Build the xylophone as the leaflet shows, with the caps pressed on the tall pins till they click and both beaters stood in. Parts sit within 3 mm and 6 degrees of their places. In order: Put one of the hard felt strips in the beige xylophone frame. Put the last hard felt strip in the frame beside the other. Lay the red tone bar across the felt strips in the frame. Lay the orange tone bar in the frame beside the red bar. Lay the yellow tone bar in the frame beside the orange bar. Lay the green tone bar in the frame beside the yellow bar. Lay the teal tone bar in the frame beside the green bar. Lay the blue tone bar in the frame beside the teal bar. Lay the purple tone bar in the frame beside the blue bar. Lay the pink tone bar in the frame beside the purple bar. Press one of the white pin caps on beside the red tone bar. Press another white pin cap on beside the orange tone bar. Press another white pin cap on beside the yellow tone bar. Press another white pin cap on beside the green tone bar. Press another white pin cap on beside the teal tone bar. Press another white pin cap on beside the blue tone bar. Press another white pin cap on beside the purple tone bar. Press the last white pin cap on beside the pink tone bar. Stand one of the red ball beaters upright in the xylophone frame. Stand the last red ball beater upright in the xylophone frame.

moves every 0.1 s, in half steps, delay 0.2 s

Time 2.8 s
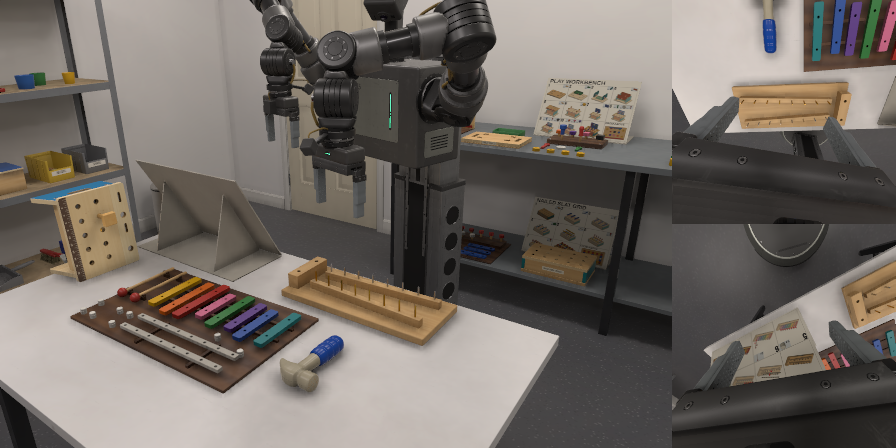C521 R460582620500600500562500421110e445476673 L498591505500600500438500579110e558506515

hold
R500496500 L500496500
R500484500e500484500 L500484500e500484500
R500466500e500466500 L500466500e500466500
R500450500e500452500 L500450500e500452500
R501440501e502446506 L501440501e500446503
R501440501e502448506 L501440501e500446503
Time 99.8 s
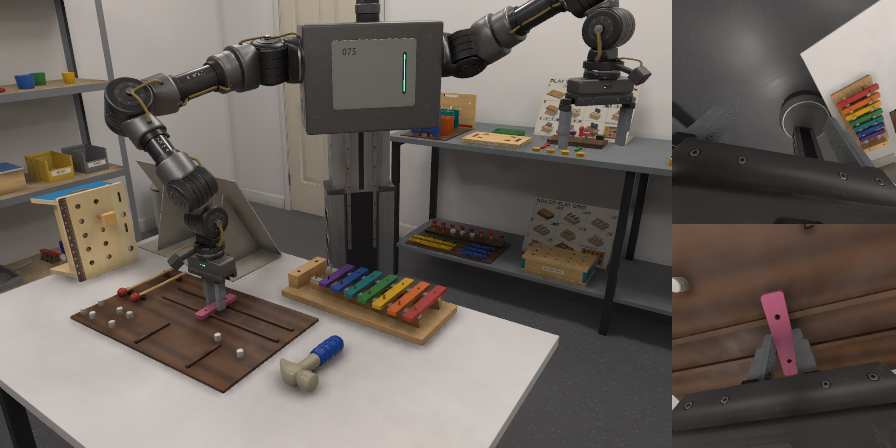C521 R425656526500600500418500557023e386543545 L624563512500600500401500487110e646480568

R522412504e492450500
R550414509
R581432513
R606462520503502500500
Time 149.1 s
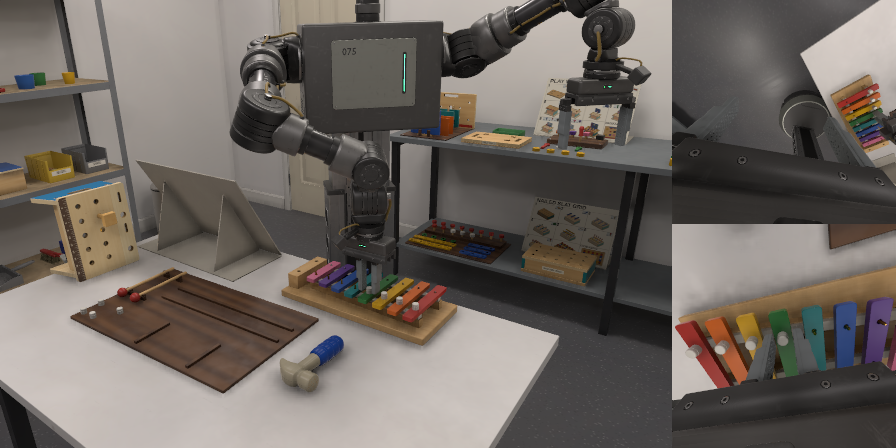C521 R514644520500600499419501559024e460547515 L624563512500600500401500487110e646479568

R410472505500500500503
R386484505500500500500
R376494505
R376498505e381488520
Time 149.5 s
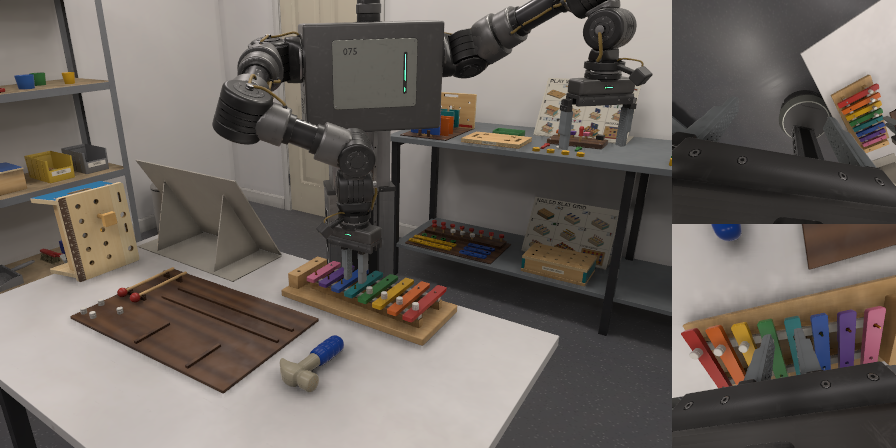C521 R503638520500600499419500559027e452542514 L624564512500600500401500487110e646480568

R376500505e379484527
R378500507e379484535
R378500507e381488544
R375500507e384488553
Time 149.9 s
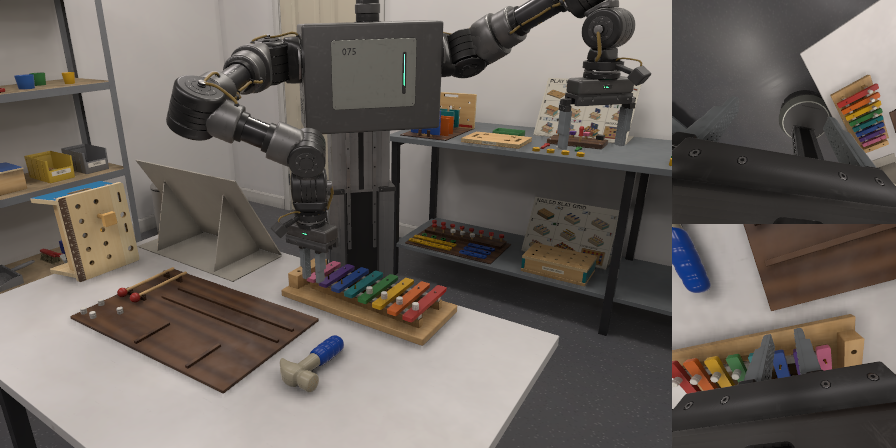C521 R480637521500600500419500559027e430540517 L624564512500600500401500487110e646479568

R375500504e389484559
R374500505
R376500505
R376500505
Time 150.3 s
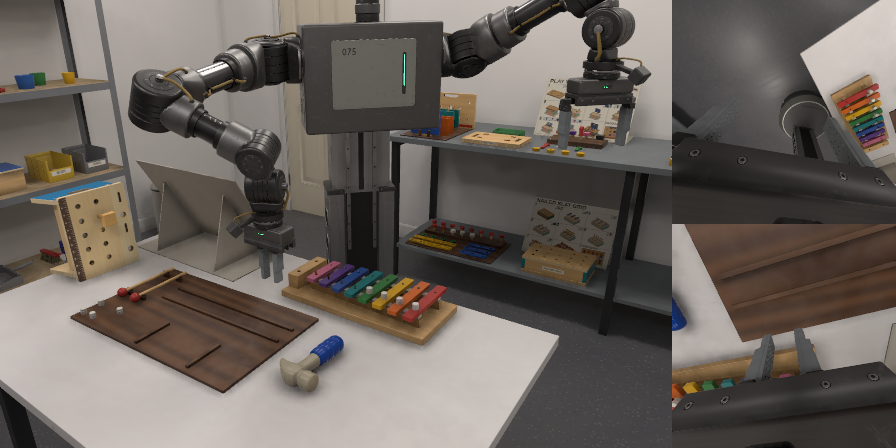C521 R457637522500600500419500559027e407537526 L623563512500600500401500487110e646480568

R376500505
R374500505
R375498507
R376498505e436484584
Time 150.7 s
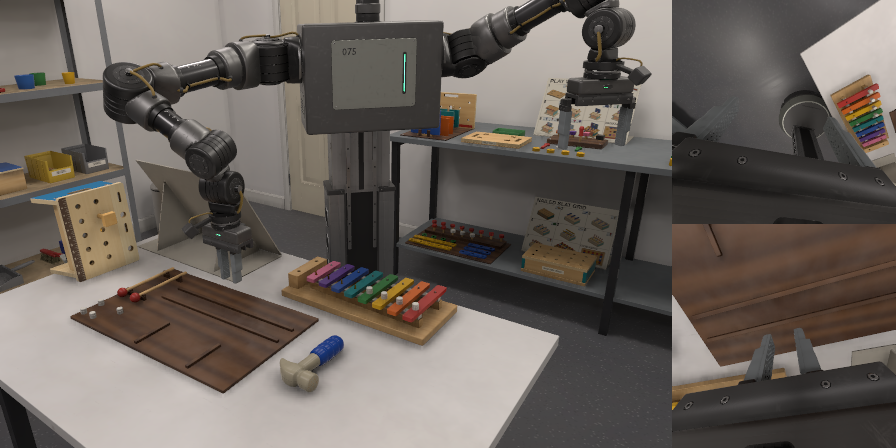C521 R434637523500600500419500558027e388535541 L624564512500600500401500487110e646480568

R376498505e446482578
R374500505
R376502505
R376500505
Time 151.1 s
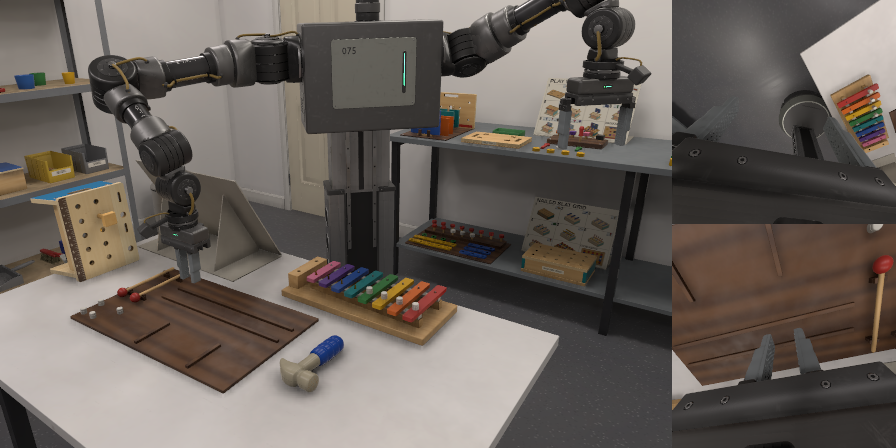C521 R410637524500600500419500558027e376532557 L624564512500600500401500487110e646479568

R376502505
R376510505
R386524505500502500500
R405546504
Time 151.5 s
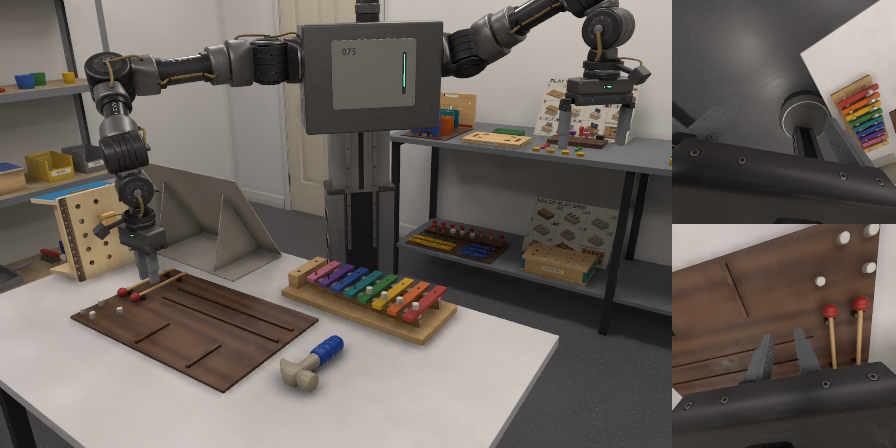C521 R387637525500600500419500558027e369531569 L624563512500600500401500487110e646480568

R429560504
R462558502
R484542500
R497520500499500501500
